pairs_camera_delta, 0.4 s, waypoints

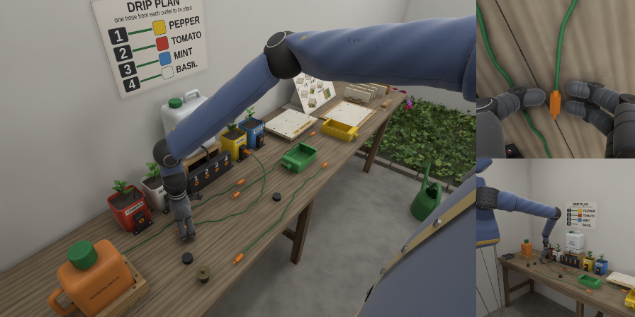R -202 266 989, 1 79 61, 38 56 -73, 28, tips 0 -26 158, 15 24 160, -15 25 160. Base. Camera 1566, -2 -79 -61

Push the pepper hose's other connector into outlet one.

position x=+0 y=+1 z=+0 grip=-11 thumb thumb_x=+0 thumb_y=+6 thumb_z=+0 index index_x=+0 index_y=-7 index_z=+0 middle middle_x=+0 middle_y=-7 middle_z=+0 | base forward=+0 left=+0 turn_left=+0.0
